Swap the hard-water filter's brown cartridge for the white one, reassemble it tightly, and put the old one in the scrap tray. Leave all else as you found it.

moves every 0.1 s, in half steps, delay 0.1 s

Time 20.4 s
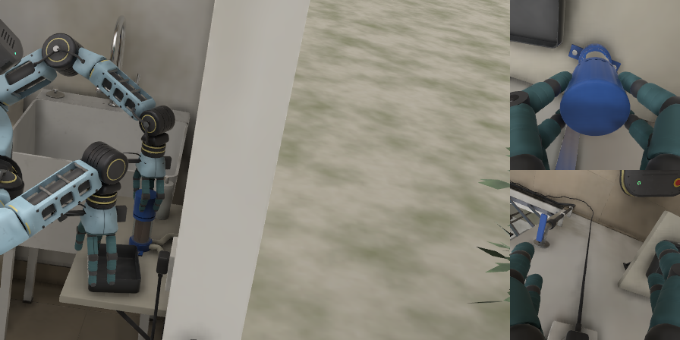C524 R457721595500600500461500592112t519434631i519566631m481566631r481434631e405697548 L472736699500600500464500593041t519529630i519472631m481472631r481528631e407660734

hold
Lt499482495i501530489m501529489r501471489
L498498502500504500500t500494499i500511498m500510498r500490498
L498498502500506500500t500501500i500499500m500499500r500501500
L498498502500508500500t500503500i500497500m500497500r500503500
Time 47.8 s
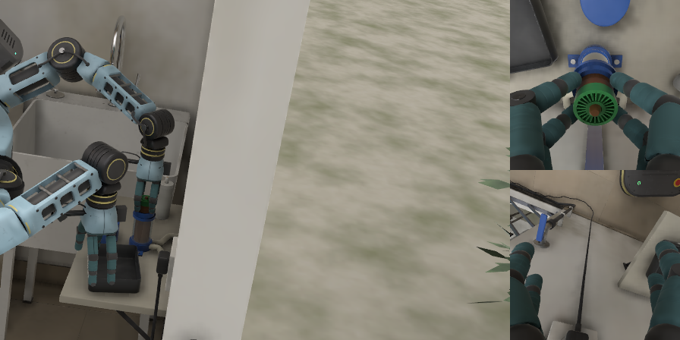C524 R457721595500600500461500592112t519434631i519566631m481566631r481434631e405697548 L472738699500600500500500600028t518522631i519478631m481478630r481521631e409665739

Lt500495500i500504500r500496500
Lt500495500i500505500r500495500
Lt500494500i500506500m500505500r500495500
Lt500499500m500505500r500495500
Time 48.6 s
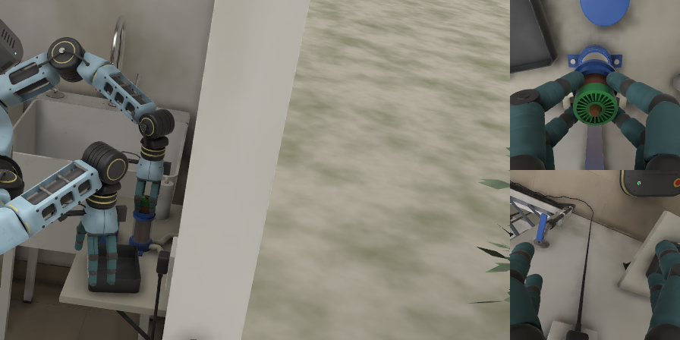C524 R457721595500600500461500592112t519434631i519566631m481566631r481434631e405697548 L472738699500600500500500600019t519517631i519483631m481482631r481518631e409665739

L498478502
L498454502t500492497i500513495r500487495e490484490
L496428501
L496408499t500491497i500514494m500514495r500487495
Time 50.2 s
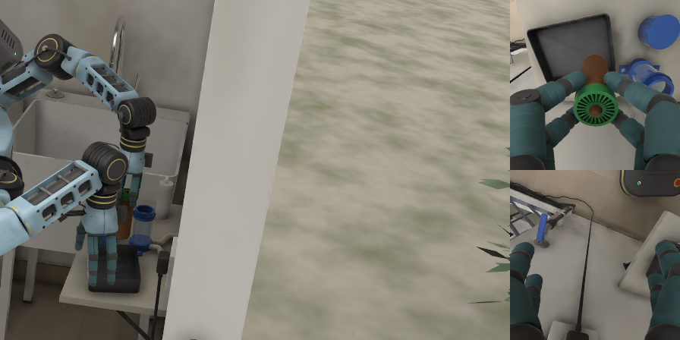C524 R457721595500600500461500592112t519434631i519566631m481566631r481434631e406697548 L462723669500600501499499600016t519516631i519484631m481484630r481516630e406659721

L495530495
hold
hold
hold
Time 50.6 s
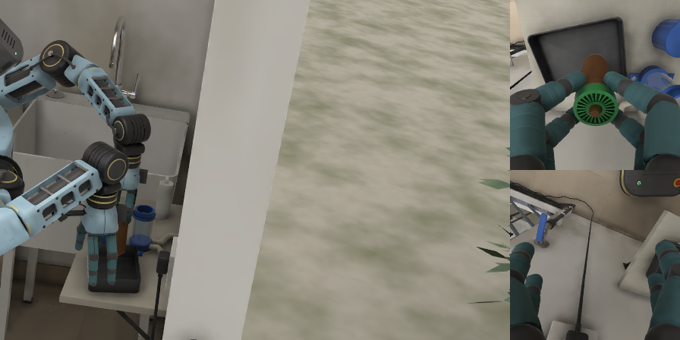C524 R457721595500600500461500592112t519434631i519566631m481566631r481434631e405697548 L461731666500600501499499600016t519516631i519484631m481484630r481516630e409662721

hold
L498518502
L498538502498502500500
L498552502
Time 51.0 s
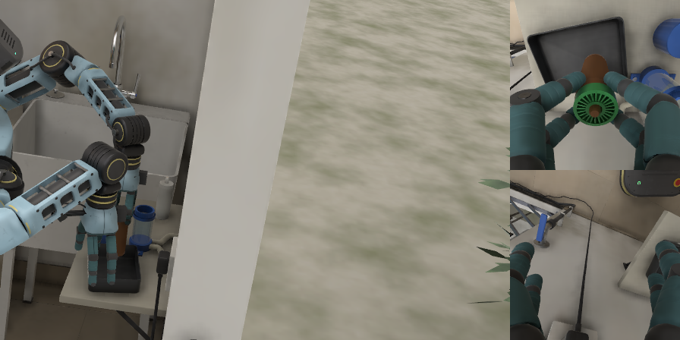C524 R457721595500600500461500592112t519434631i519566631m481566631r481434631e406697548 L461732666500600501499499600016t519516631i519484631m481484630r481516630e409662721

L498550502
L496542501
L496530501
hold
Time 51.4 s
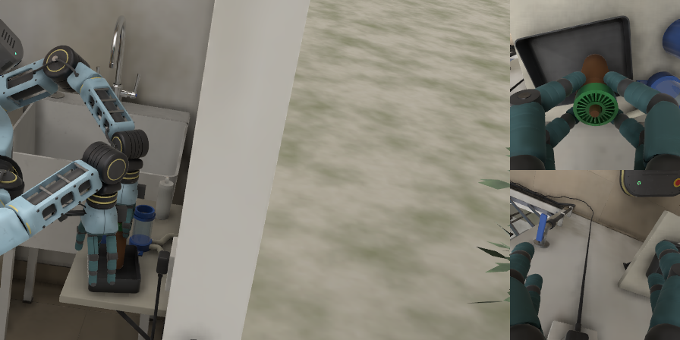C524 R457721595500600500461500592112t519434631i519566631m481566631r481434631e405697548 L461742666500600500500500600016t519516631i519484631m481484630r481516630e411665721

hold
L498500502
hold
hold
L498500502500498500500t500494498i500510497m500509497r500491497
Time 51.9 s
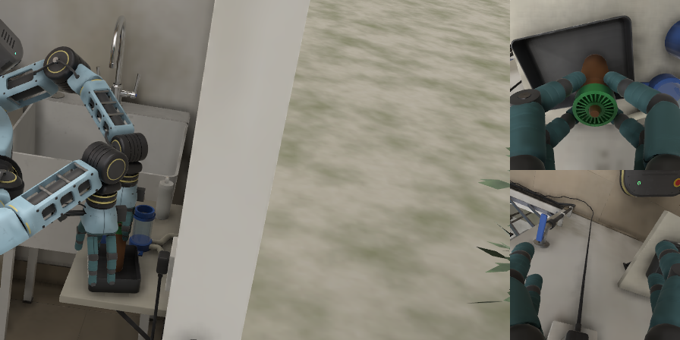C524 R457721595500600500461500592112t519434631i519566631m481566631r481434631e406697548 L461742666500600500500500600016t519516631i519484631m481484630r481516630e411666721

L498500502500496500500t500499500i500499500m500499500r500500501
Lt500502500i500498500m500498500r500502500
L498498502500496498500t500504500i500496500m500496500r500504500
L498492500t500506500i500495500m500495500r500506500
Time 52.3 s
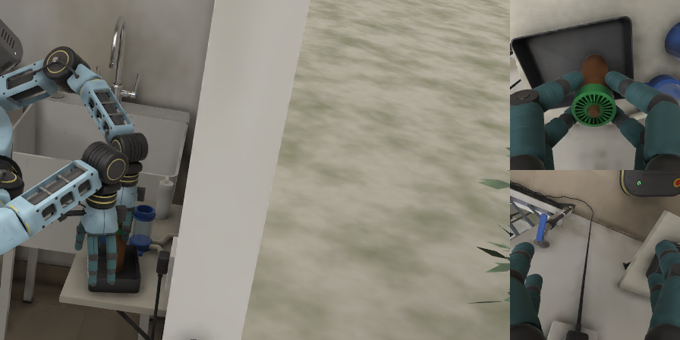C524 R457721595500600500461500592112t519434631i519566631m481566631r481434631e406697548 L461742666500600500498500600020t519517631i519481631m481481631r481518631e411666721

L496484499500502500500t499507500i500495500m500494500r500506500
L496478501500504500500t499504500m500497500r500504500
L498480502500504500500
L498486502
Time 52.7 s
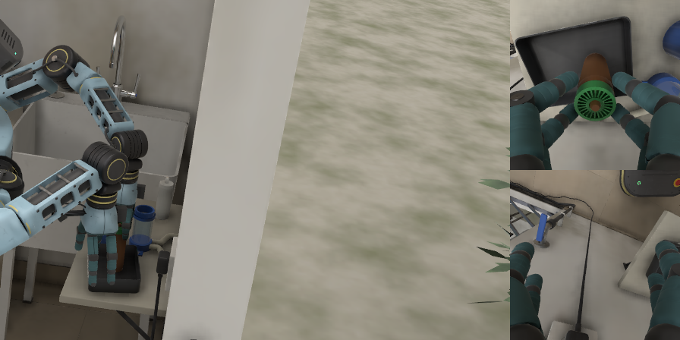C524 R457721595500600500461500592112t519434631i519566631m481566631r481434631e406697548 L460740666500600500499500600032t518524631i519476631m481476631r481524631e410665722

L498494502500502500500
hold
L498498502i500501500
hold
Lt500496500i500505500m500504500r500495500
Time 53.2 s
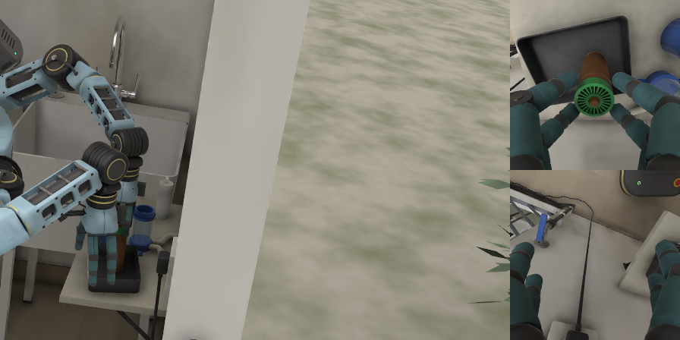C524 R457721595500600500461500592112t519434631i519566631m481566631r481434631e406697548 L461739666500600500500500600032t518524631i519476631m481476631r481524631e410665722

Li500505500
Lt500496500i500505500m500504500r500495500
Lt500496500i500505500m500504500r500495500
Lt500496500i500505500m500504500r500495500
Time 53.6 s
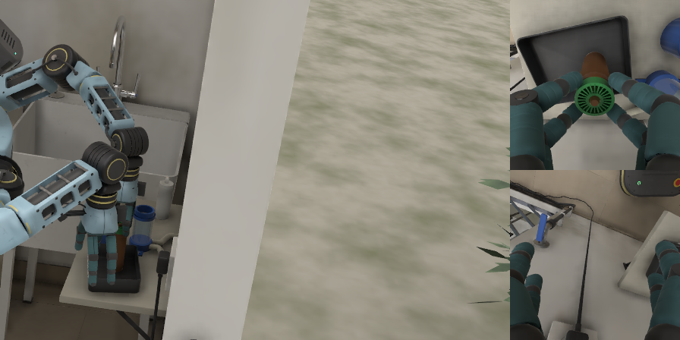C524 R457721595500600500461500592112t519434631i519566631m481566631r481434631e406697548 L461739666500600500500500600023t518520631i519481631m481480631r481519631e410664722

Lt500496500i500502500m500504500r500499500
Lt500499500i500503499m500502500r500497499
Lt500496498i500510496m500508497r500491496
Lt500492497i500516494m500514495r500484494
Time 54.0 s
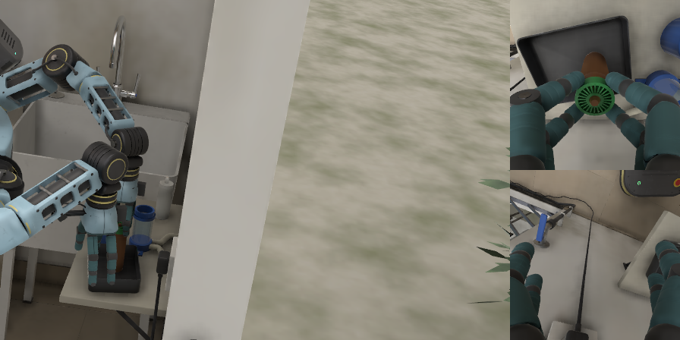C524 R457721595500600500461500592112t519434631i519566631m481566631r481434631e406697548 L461739666500600500500500600019t518518631i519483631m481482631r481518631e410664722

Lt500490496i500517493m500516493r500483493
L496496501i500515494m500514494r500484494
L496480501
L498460502m500513495
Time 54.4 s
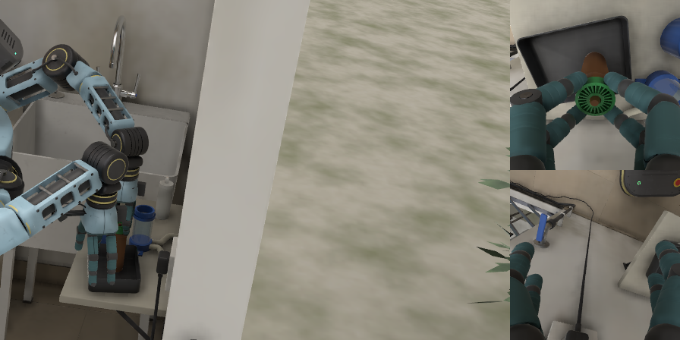C524 R457721595500600500461500592112t519434631i519566631m481566631r481434631e406697548 L460739666500600500500500600015t519516630i519485631m481485630r481516630e410664722

L499438504
L502428513
L508434540
L516450572
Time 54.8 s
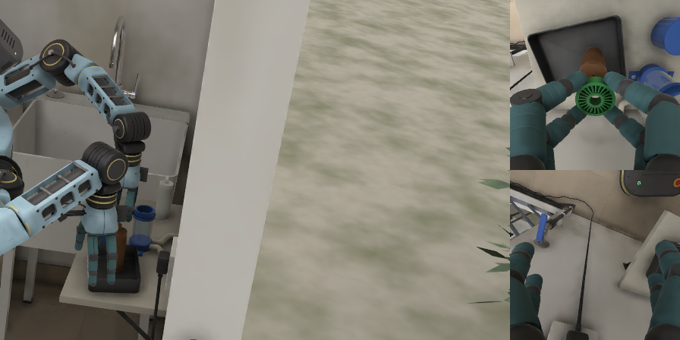C524 R457721595500600500461500592112t519434631i519566631m481566631r481434631e406697548 L461728668500600500500500600015t519516630i519485631m481485630r481516630e408662722

L525468601
L529480616
L530488620
L529490622
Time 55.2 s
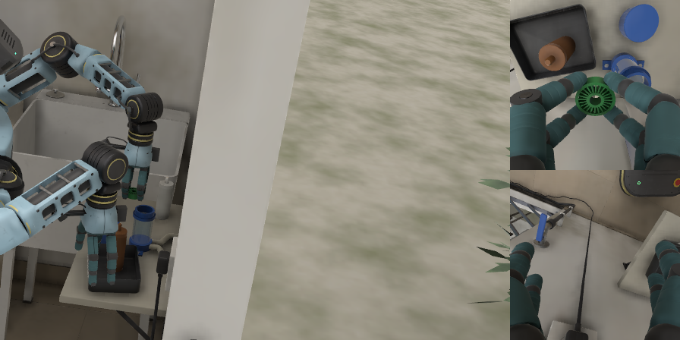C524 R457721595500600500461500592112t519434631i519566631m481566631r481434631e406697548 L467722688500600500500500600015t519516630i519485631m481485630r481516630e406660735

L531490622
L531490624
L531490622
L531490622
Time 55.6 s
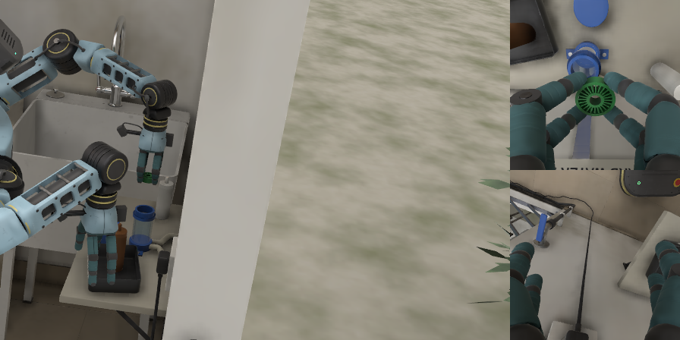C524 R457721595500600500461500592112t519434631i519566631m481566631r481434631e405697548 L473721709500600499500501600015t519516630i519485631m481485630r481516630e405662746

L531488622
L531488622
L530488618
L526490607
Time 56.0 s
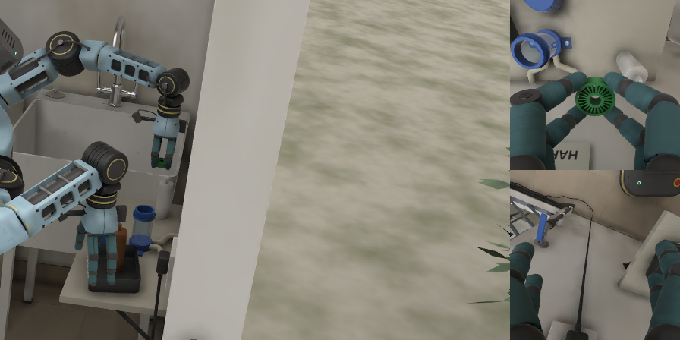C524 R457721595500600500461500592112t519434631i519566631m481566631r481434631e405697548 L478719728500600499500501600015t519516630i519485631m481485630r481516630e404665751

L520492585
L514494562
L508496534
hold
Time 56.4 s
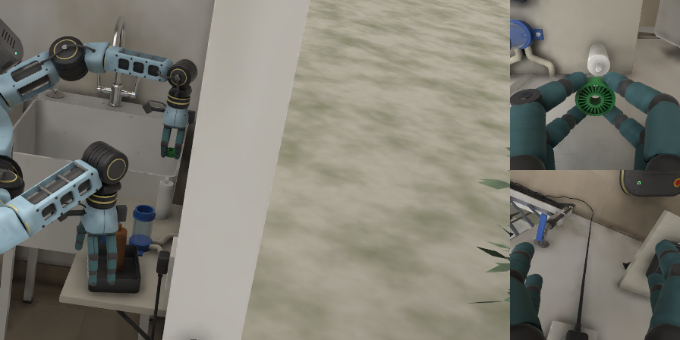C524 R457721595500600500461500592112t519434631i519566631m481566631r481434631e405697548 L482718743500600499500501600015t519516630i519485631m481485630r481515630e406669754

Li501515494m501512496r501486494
hold
hold
L496520501
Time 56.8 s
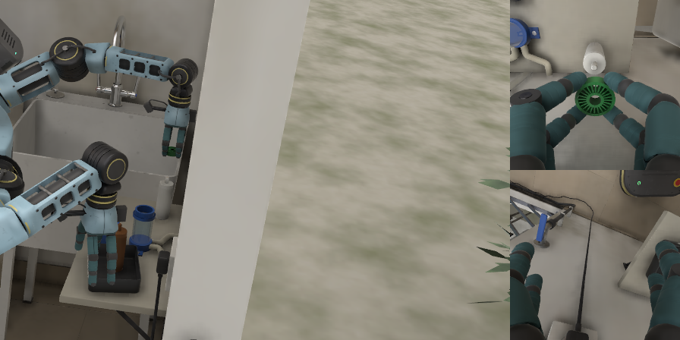C524 R457721595500600500461500592112t519434631i519566631m481566631r481434631e405697548 L482718744500600500500500600015t519516630i519484631m481484630r481515630e406669754

L494542499
L492566498
L492576498
L494570501e502514511
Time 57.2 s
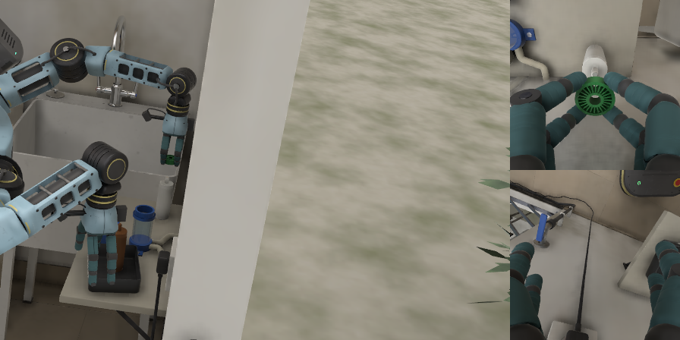C524 R457721595500600500461500592112t519434631i519566631m481566631r481434631e405697548 L482728743500600500500500600015t519516630i519484631m481484630r481515630e406672757

L496556501
L496540501i501516493m501512495r501486495
L496530499
L498528502
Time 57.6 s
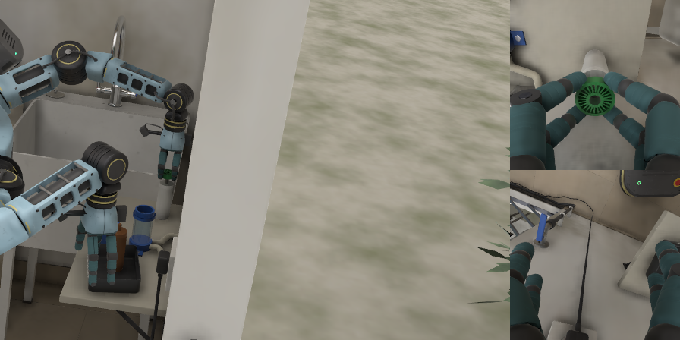C524 R457721595500600500461500592112t519434631i519566631m481566631r481434631e405697548 L481736743500600500500500600015t519516630i519484631m481485630r481515630e406673758

L498528502
L498520502
hold
hold
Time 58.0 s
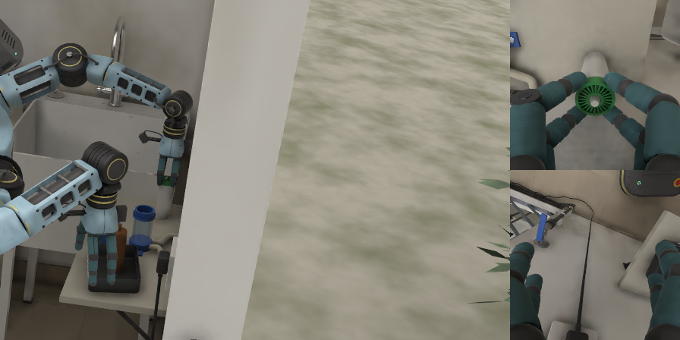C524 R457721595500600500461500592112t519434631i519566631m481566631r481434631e405697548 L482740743500600500500500600015t519516630i519484631m481485630r481515630e407675758

Li501516493m501512495r501486494
Lt499492497i501516493m501513495r501485494
L498502502500498500500t499494498i501512496m501510497r501489496
Lt500498499i500504499m500503499r500496499
L498502502500496500500t500501500i500499500m500499500r500501500
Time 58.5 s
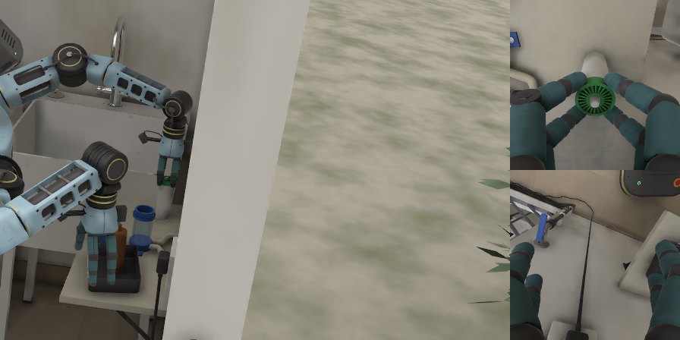C524 R457721595500600500461500592112t519434631i519566631m481566631r481434631e405697548 L481740743500600500499500600016t519516630i519484631m481484630r481516631e407675758

L498502502500494500500t500503500i500497500m500497500r500503500
Lt500504500i500495500m500495500r500505500
L498512500500500500500m500496500
L498520500500504500500
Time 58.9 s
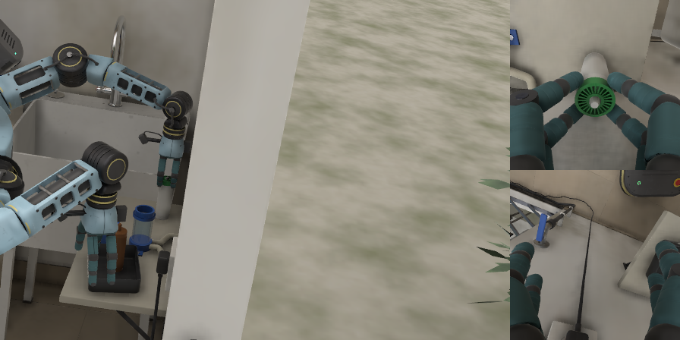C524 R457721595500600500461500592112t519434631i519566631m481566631r481434631e405697548 L482740743500600500497500600023t519520630i519480631m481480631r481520631e407675758

L498518500t500502500i500498500m500498500r500502500
Lt500502501i500498500r500502500
Lm500498500
hold
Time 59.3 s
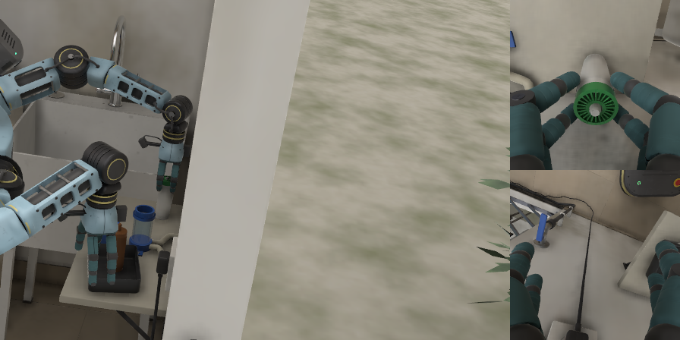C524 R457721595500600500461500592112t519434631i519566631m481566631r481434631e405697548 L482743743500600500499500600030t519523631i519477631m481477631r481523631e407676758

Lt500501500i500499500r500501500
Lt500495500i500505500m500504500r500495500
Li500505500r500495500
Lt500495500i500505500
Lt500495500i500505500m500504500r500495500
Lt500499500i500501500m500504500r500498500
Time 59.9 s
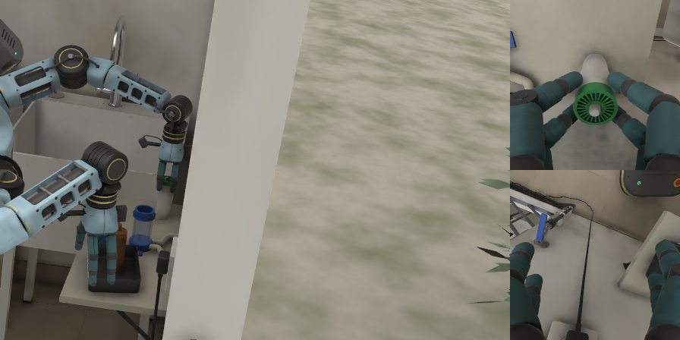C524 R457721595500600500461500592112t519434631i519566631m481566631r481434631e405697548 L482743743500600500499500600022t519519631i519481631m481480631r481519631e407676758

Li500501499m500500501
L498498502500502500500t500495498i500509497m500507498r500492497
Lt500489496i500516494m500514495r500485494
L498496502t500490497i500515495r500486495
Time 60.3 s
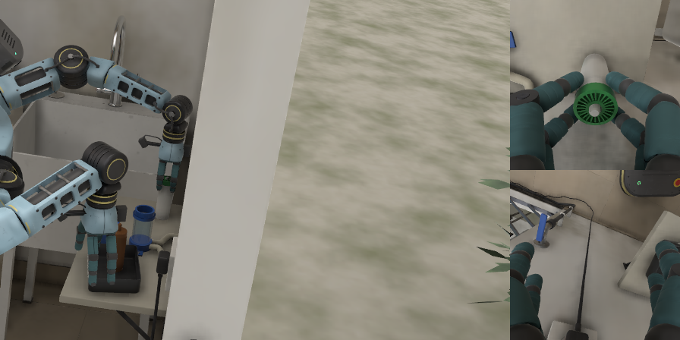C524 R457721595500600500461500592112t519434631i519566631m481566631r481434631e405697548 L482743743500600500499500600018t519517631i519482631m481482631r481517631e407676758

L496478501t500492497m500512495
L494456497
L493428484498502498500
L490410468
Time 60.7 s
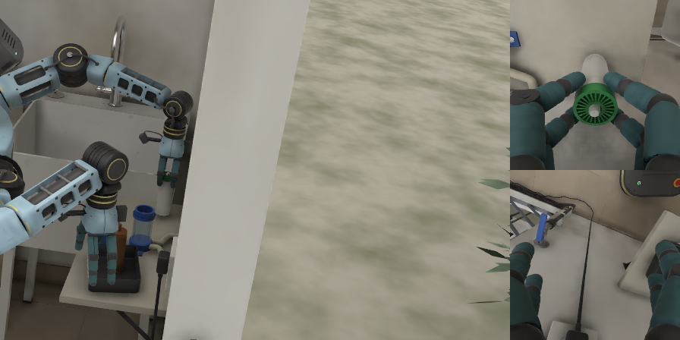C524 R457721595500600500461500592112t519434631i519566631m481566631r481434631e405697548 L481737743500600500500500600016t519515630i519483631m481483630r481517631e406673758

L484402444t499492497i500515494m500514495r500486494
L480404423t499490496i500517493m500515494r500484493
L477410408t499489496i500519492m500517493r500482492
L476416404r500482493
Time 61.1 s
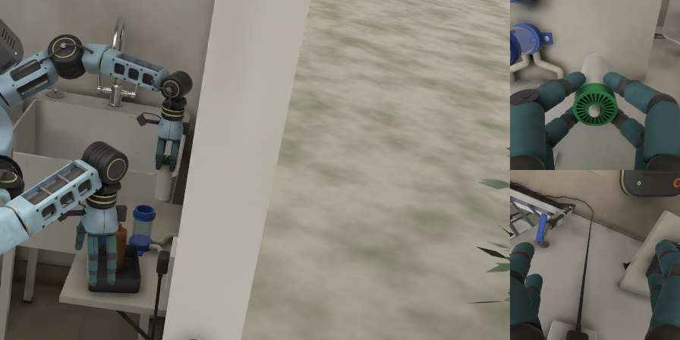C524 R457721595500600500461500592112t519434631i519566631m481566631r481434631e405697548 L479720730501600500500500600016t519515630i519483631m481483630r481516630e405666752

L475434399
L473456397
L473482397
L474498401
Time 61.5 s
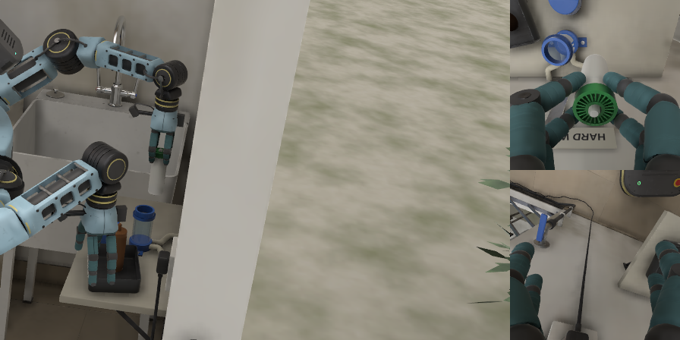C524 R457721595500600500461500592112t519434631i519566631m481566631r481434631e405697548 L475711714501600500500500600015t519515630i519484631m481483630r481516630e404662746

L479506419
L483506440
L488504465e502496478
Le501496486
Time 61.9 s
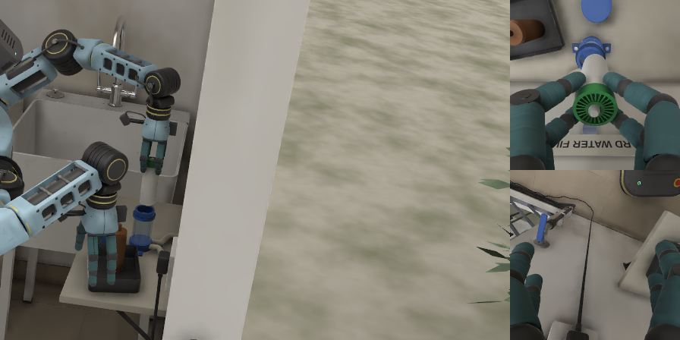C524 R457721595500600500461500592112t519434631i519566631m481566631r481434631e405697548 L472712700500600500500500600015t519515630i519484631m481483630r481516630e405661739

hold
hold
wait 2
L498508502
L495516503
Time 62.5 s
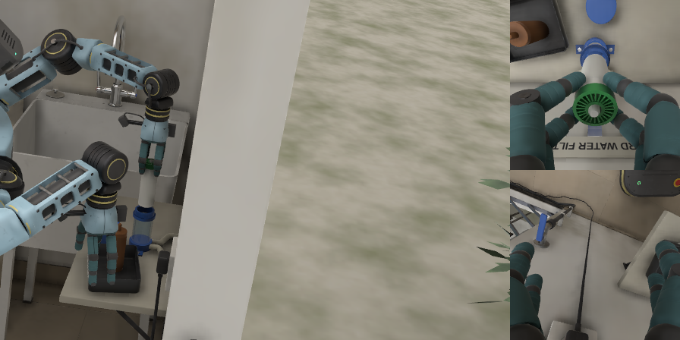C524 R457721595500600500461500592112t519434631i519566631m481566631r481434631e406697548 L472712699500600500500500600015t519515630i519484631m481483630r481516630e405660738

L495524503
L495526503
L496536501
L498550500
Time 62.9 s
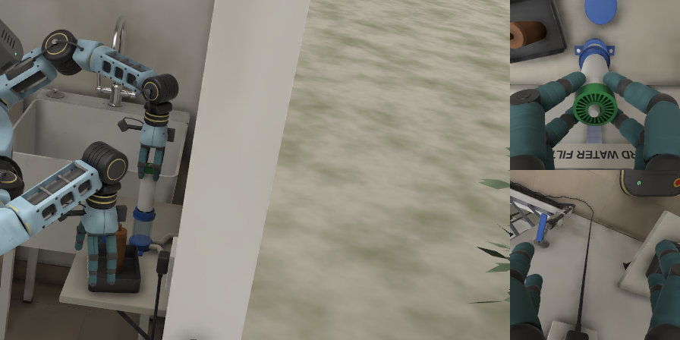C524 R457721595500600500461500592112t519434631i519566631m481566631r481434631e406697548 L472716699500600500500500600015t519515630i519484631m481483630r481516630e405661739

L498570500
L498582502
L496578501t500490496m500518492r500483493
L496564501500500500500
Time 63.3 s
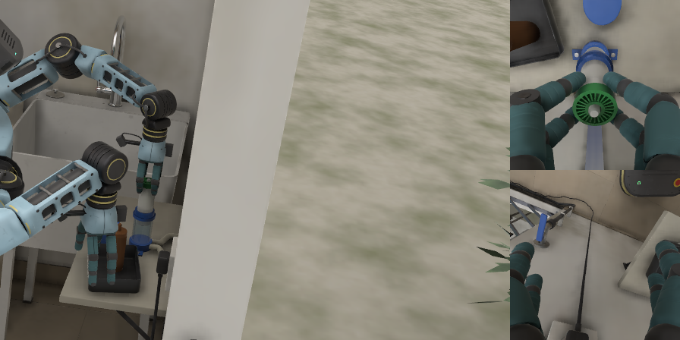C524 R457721595500600500461500592112t519434631i519566631m481566631r481434631e406697548 L472728699500600500500500600015t519515630i519484631m481483630r481516630e407663740

L496544501
L496530501
L498516502
hold
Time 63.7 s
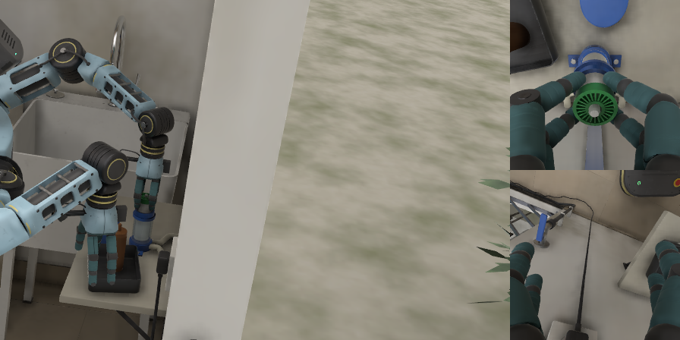C524 R457721595500600500461500592112t519434631i519566631m481566631r481434631e405697548 L472738699500600500500500600015t519515630i519484631m481483630r481516630e409667741

hold
hold
hold
L498500502500498500500t499493498i500514495m500513495r500487495
L498500502500496500500t500498499i500505498m500505498r500495498
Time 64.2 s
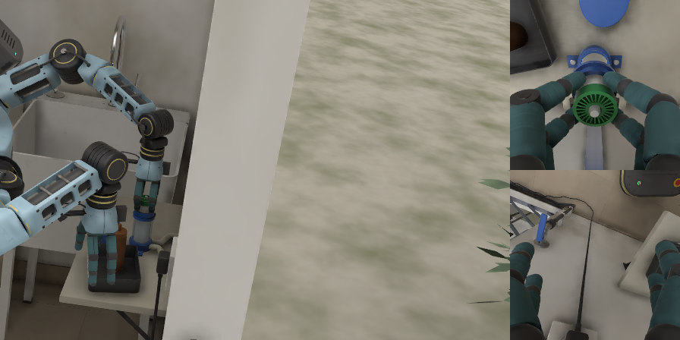C524 R457721595500600500461500592112t519434631i519566631m481566631r481434631e405697548 L472738699500600500500500600015t519515630i519484631m481483630r481516630e409667741

L496500501500494500500t500501500i500499500m500499500r500501500
L496496501500494500500t500503500i500497500m500497500r500503500
L498480500t500505500i500495500m500495500r500505500
L498458500500500500500t500518500i500482500m500482500r500518500
